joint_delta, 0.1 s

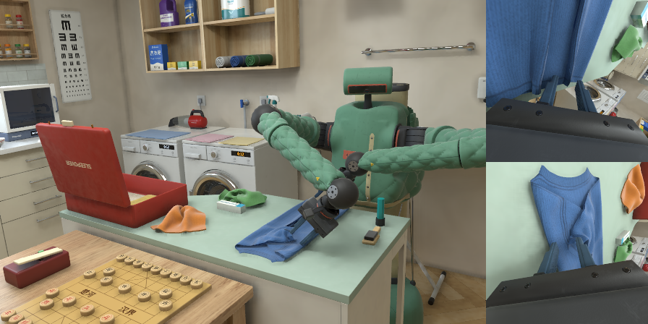R joints 109 -1 -119 70 100 -107 62, 854 69 841, 0 -67 -74, 0 -74 67, 34. L joints 106 46 -107 139 91 -36 92, 499 -20 834, 0 -67 -74, 0 -74 67, 34. Torso joints 444. Base. Camera 1912 639 1375, -79 -57 -24, -58 82 -5

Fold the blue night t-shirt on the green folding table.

R507486488491516507499500 L501516499503514496478500 B500500500
